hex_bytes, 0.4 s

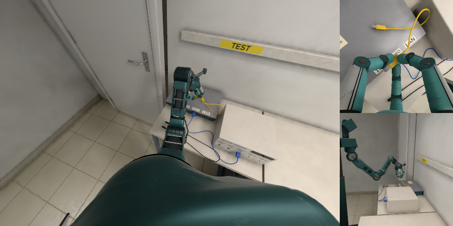R 161 495 471, 45 89 3, -3 5 -100, 9, tips 0 -14 151, 10 6 151, -12 7 151. Base. Head -17 55. Camera 1467, 0 82 57, 100 0 0

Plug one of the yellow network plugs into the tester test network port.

5A771F9537817F0811FFF800800800800800800800800800800800800800800
